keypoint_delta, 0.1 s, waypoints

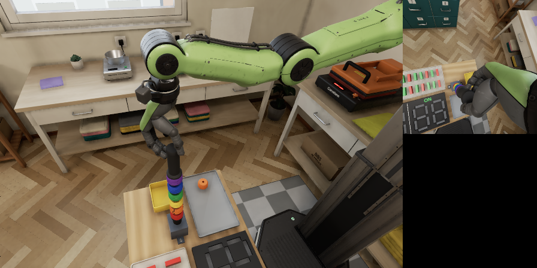R -49 395 349, 49 83 -28, -74 56 37, 34, tips 17 22 124, 24 70 125, 6 72 124, -10 42 56. Base. Camera 815, 3 69 72, 100 -5 0

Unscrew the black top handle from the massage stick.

R496500488499509527518492508t497535487i497484495m500485495r500502499 B500500500
